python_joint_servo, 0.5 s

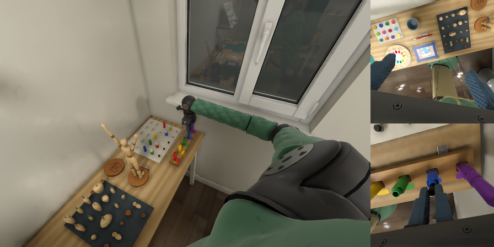R joints 21 54 -30 98 57 -90 -4, 694 -504 909, -1 0 -100, 47 -89 0, 10. L joints 144 61 -115 120 123 -99 56, 563 308 1551, 0 0 -100, 0 -100 0, 110. Torso joints 889. Base. Head -37 43. Camera 128 -50 1652, 58 -43 -69, -60 -80 0
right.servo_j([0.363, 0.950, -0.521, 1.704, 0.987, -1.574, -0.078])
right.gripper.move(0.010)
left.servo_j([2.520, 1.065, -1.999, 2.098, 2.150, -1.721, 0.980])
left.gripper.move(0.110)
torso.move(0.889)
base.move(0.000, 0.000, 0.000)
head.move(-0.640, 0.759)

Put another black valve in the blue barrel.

right.servo_j([0.358, 0.945, -0.525, 1.694, 0.979, -1.561, -0.082])
right.gripper.move(0.000)
